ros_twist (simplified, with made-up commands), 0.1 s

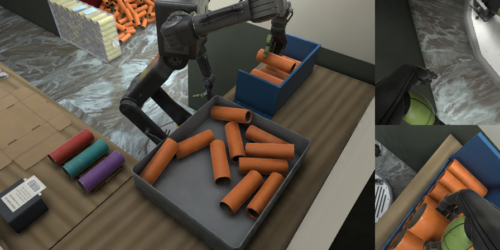R 398 33 953, -20 -45 -87, 36 79 -49, 50, tips 15 13 125, 20 79 125, 4 78 126, -11 78 121, -28 75 109. L 37 344 354, -68 15 -72, -73 -9 67, 96, tips 15 12 123, 21 -106 124, 4 -106 125, -13 -107 122, -28 -104 102. Base. Camera 308 -1180 1685, -16 68 -71, 97 22 -1

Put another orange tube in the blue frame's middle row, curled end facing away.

right_twist: {linear: {x: 0.027, y: -0.024, z: -0.127}, angular: {x: 0.00, y: 0.00, z: 0.00}}
right_gripper: {position: 0.052}
right_thumb: {thumb_x: 0.000, thumb_y: 0.000, thumb_z: 0.000}
right_index: {index_x: 0.000, index_y: 0.000, index_z: 0.000}
right_middle: {middle_x: 0.000, middle_y: 0.000, middle_z: 0.000}
right_ring: {ring_x: 0.000, ring_y: 0.000, ring_z: 0.000}
right_little: {little_x: 0.000, little_y: 0.000, little_z: 0.000}
left_twist: {linear: {x: 0.000, y: 0.000, z: 0.000}, angular: {x: 0.00, y: 0.00, z: 0.00}}
left_gripper: {position: 0.096}
left_thumb: {thumb_x: 0.000, thumb_y: 0.000, thumb_z: 0.000}
left_index: {index_x: 0.000, index_y: 0.000, index_z: 0.000}
left_middle: {middle_x: 0.000, middle_y: 0.000, middle_z: 0.000}
left_ring: {ring_x: 0.000, ring_y: 0.000, ring_z: 0.000}
left_little: {little_x: 0.000, little_y: 0.000, little_z: 0.000}
cmd_vel: {linear: {x: 0.000, y: 0.000}, angular: {z: 0.00}}
